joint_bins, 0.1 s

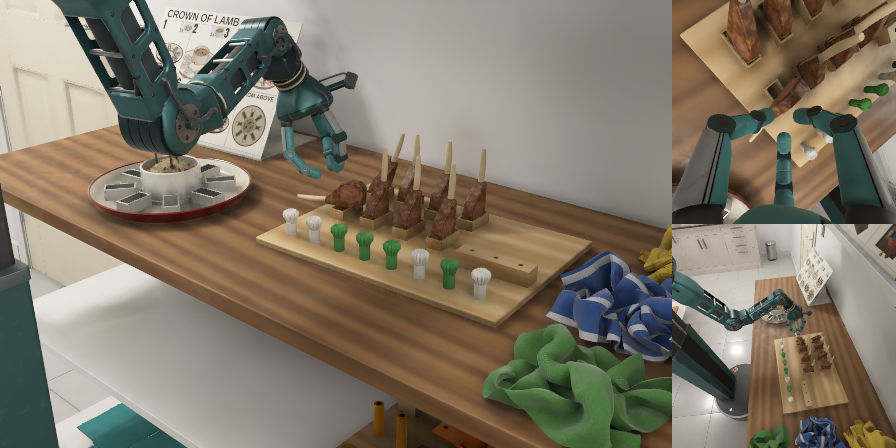R joints -14 19 92 -9 -73 157, 552 38 959, 9 -38 -92, -89 -45 10, 27, tips 0 -22 152, 18 11 151, -19 11 150. Torso joints 793. Base. Camera -402 -833 1415, 68 61 -40, 66 -75 -1

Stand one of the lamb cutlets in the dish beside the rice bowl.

114 130 115 109 130 124 53 128 128 129 128 128 128 129 128 129 128 128 128 128
